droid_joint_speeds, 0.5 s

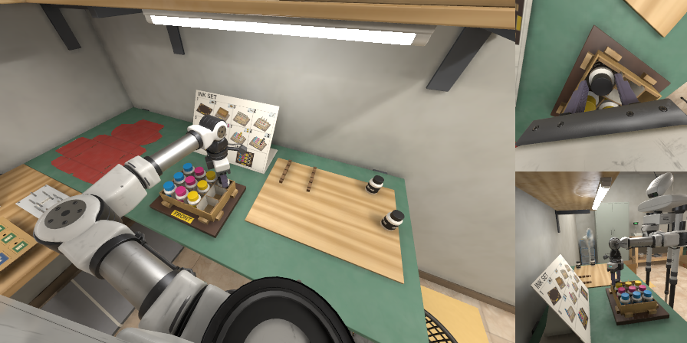R joints -82 92 90 102 88 90 34, 675 261 97, -1 0 -100, -81 -58 1, 49. Torso joints 630. Base. Head 14 46. Camera 248 19 622, 68 17 -72, 24 -97 0

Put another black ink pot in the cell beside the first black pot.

[0.01, 0.07, -0.07, 0.00, -0.08, 0.06, -0.01, 0.51, 0.000, 0.000, 0.000, 0.000, 0.00, 0.00]
